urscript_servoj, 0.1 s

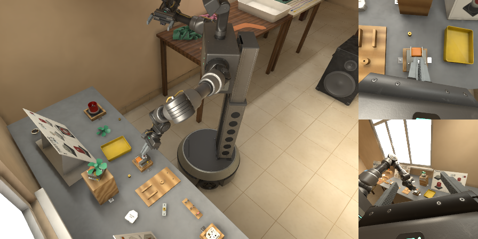R joints 89 36 -36 138 -53 -8 -61, 395 -20 570, 27 96 -7, 96 -25 14, 110. L joints -59 122 18 125 -38 -45 -9, 459 503 96, 49 31 -82, 52 -86 -1, 4. Torso joints 747. Base. Camera 260 1286 1216, 1 -68 -73, -100 -2 1
servoj([1.5481, 0.6324, -0.6223, 2.4147, -0.9316, -0.1343, -1.0642]) # right
rq_move(0) # right
servoj([-1.0325, 2.1303, 0.3084, 2.1771, -0.6719, -0.7794, -0.1592]) # left
rq_move(246) # left
set_torso([0.747])
set_base([0.000, 0.000, 0.0000])

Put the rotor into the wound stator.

servoj([-1.0334, 2.1311, 0.3088, 2.1760, -0.6718, -0.7788, -0.1589]) # left
rq_move(212) # left
